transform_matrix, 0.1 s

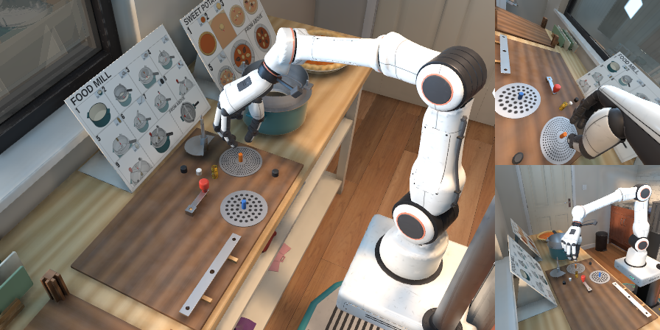R 572 -36 100, 1 0 -100, 77 64 1, 21, tips 21 46 176, 34 88 178, 9 88 178, -14 57 94, -30 56 85. Camera 67 851 999, 34 -63 -70, -88 -47 -1
matrix: -0.640 0.768 0.012 0.572 0.768 0.640 0.000 -0.036 -0.007 0.009 -1.000 0.100; gripper: 0.021; thumb: 0.021 0.046 0.176; index: 0.034 0.088 0.178; middle: 0.009 0.088 0.178; ring: -0.014 0.057 0.094; little: -0.030 0.056 0.085

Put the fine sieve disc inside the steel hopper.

matrix: -0.638 0.770 0.009 0.573 0.770 0.638 -0.006 -0.033 -0.010 0.003 -1.000 0.082; thumb: 0.021 0.045 0.176; index: 0.034 0.087 0.178; little: -0.031 0.056 0.084
